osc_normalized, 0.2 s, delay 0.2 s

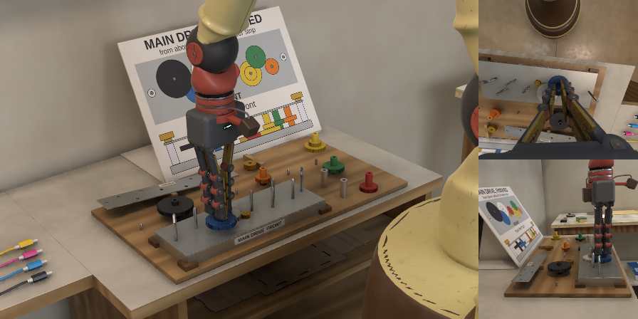R 529 -54 82, 0 0 -100, 15 99 0, 11. Camera -222 885 732, 54 -72 -43, -81 -59 -3

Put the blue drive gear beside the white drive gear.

[0.000, 0.000, 0.000, 0.000, 0.000, 0.000, 0.68]
